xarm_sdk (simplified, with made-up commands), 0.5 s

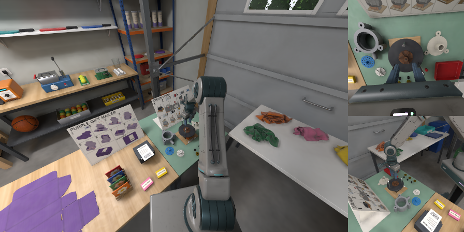R 614 -88 161, 0 -1 -100, 47 -88 0, 35. Base. Camera 5 135 821, 72 -13 -68, -18 -98 0
arm.set_servo_cartesian([613.9, -88.4, 160.9, 179.8, 0.3, 28.2])
arm.set_gripper_position(269)
base.move(0.0, 0.0, 0.0)

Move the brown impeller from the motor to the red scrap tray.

arm.set_servo_cartesian([613.1, -88.8, 98.6, 179.9, 0.2, 28.3])
